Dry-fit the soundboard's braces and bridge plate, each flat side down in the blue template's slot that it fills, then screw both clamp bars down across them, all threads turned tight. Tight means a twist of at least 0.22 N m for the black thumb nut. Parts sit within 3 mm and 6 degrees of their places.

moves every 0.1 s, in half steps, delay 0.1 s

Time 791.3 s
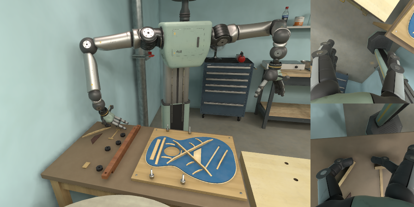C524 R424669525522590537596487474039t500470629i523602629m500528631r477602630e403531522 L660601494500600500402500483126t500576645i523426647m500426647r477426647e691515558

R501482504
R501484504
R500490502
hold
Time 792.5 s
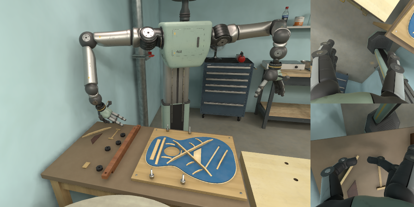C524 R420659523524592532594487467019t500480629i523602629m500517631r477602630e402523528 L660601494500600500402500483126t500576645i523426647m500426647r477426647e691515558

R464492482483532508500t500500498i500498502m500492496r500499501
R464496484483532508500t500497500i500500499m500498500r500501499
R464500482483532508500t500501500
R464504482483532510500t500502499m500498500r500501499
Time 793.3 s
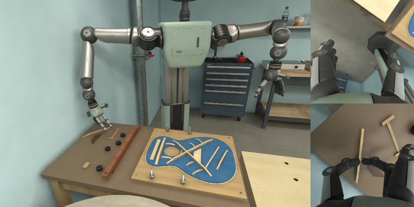C524 R405660514517598500571487430004t500486627i523598633m500508627r477601631e402516538 L660601494500600500402500483126t500576645i523426647m500426647r477426647e691515557

R476508489491522511500i500504496m500504502r500502498
R483506490493518509500
R487506494495514507500
R491504495497508504500
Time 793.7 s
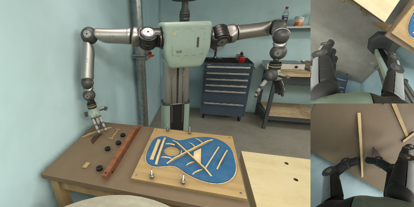C524 R400662511510599492559488420012t500484629i523597634m500514630r477601631e402517538 L660601494500600500402500483126t500576645i523426647m500426647r477426647e691515557

R496502501498504502500
R498500502
hold
hold
R500506502
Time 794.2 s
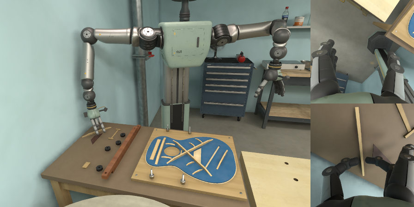C524 R399663510508599490557487419012t500484629i523598634m500514630r477601631e402518538 L660601494500600500402500483126t500576645i523426647m500426647r477426647e691515557

R500514502
R500518502
R502518502
R502514502
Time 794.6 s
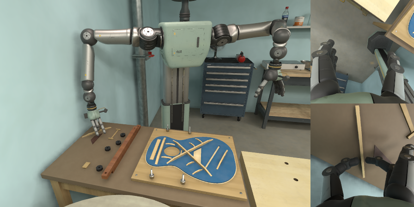C524 R398665510508599490557487419012t500484629i523598634m500514630r477601631e402520536 L660601494500600500402500483126t500576645i523426647m500426647r477426647e691515557

R500510500
R500506502
hold
hold
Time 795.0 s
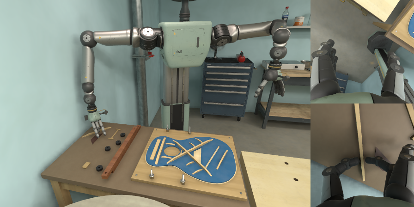C524 R399668510508599490557487419012t500484629i523598634m500514630r477601631e402522533 L660601494500600500402500483126t500576645i523426647m500426647r477426647e691515558

hold
Rt500504500m500497500r500502498
Rt500506500m500495500
hold
Rt500505500m500495500
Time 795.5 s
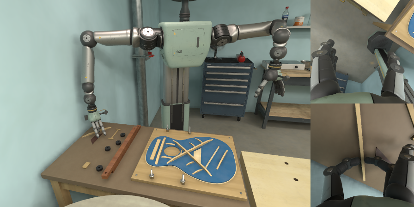C524 R399668510508599490557488419006t500488629i523598634m500511631r477600631e402522533 L660601494500600500402500483126t500576645i523426647m500426647r477426647e691515557

Rt500504500m500495500
Rm500498500
Rt500500499m500497498r500502498
Rt500501497i500501499m500495496r500499501
Ri500498501r500496503
